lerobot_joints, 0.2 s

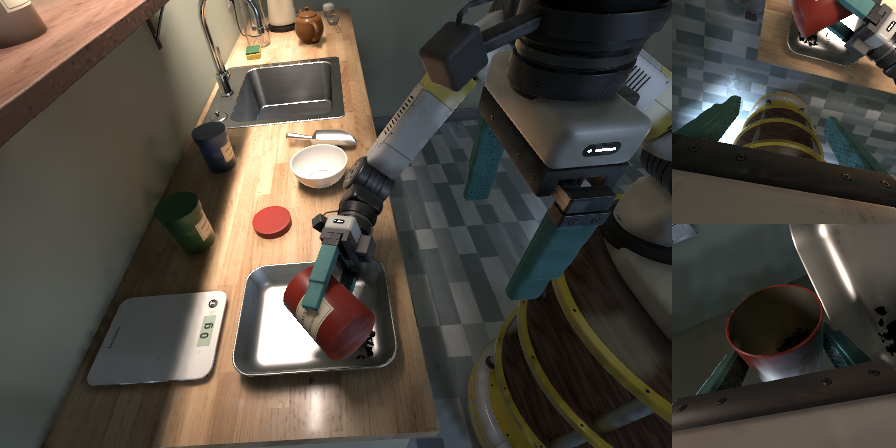R joints 14 48 14 94 85 57 -42, 734 44 1037, 35 92 -17, -22 -9 -97, 85. L joints -16 14 1 79 -9 90 17, 546 83 1242, 0 0 -100, 0 -100 0, 110. Camera 685 286 1487, 4 -68 -73, -100 3 -9
{"right_j1.pos": 13.9, "right_j2.pos": 47.5, "right_j3.pos": 13.8, "right_j4.pos": 94.4, "right_j5.pos": 85.3, "right_j6.pos": 57.3, "right_j7.pos": -42.4, "right_grip.pos": 77, "left_j1.pos": -15.9, "left_j2.pos": 13.9, "left_j3.pos": 0.8, "left_j4.pos": 78.8, "left_j5.pos": -9.0, "left_j6.pos": 89.8, "left_j7.pos": 16.8, "left_grip.pos": 100}

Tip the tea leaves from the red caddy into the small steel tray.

{"right_j1.pos": 14.4, "right_j2.pos": 48.8, "right_j3.pos": 14.2, "right_j4.pos": 93.7, "right_j5.pos": 85.5, "right_j6.pos": 59.1, "right_j7.pos": -35.2, "right_grip.pos": 68, "left_j1.pos": -15.9, "left_j2.pos": 13.9, "left_j3.pos": 0.8, "left_j4.pos": 78.8, "left_j5.pos": -9.0, "left_j6.pos": 89.8, "left_j7.pos": 16.8, "left_grip.pos": 100}
